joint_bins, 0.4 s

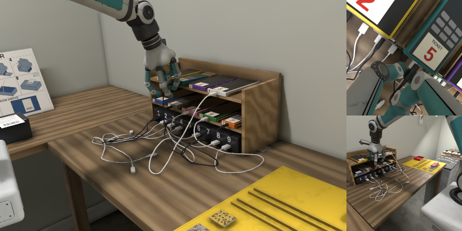R joints -16 21 92 -8 47 116, 679 150 168, 35 -1 -93, -9 -100 -2, 27, tips 0 -9 147, -20 7 93, 4 5 146, -29 39 146, -46 -15 147. Torso joints 549. Base. Camera 165 -793 459, 45 83 -34, 86 -50 -7

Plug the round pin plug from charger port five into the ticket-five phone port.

128 128 129 128 127 128 44 128 128 128 128 128 128 126 132 129 128 128 128 128 128 128 128 128 128 128
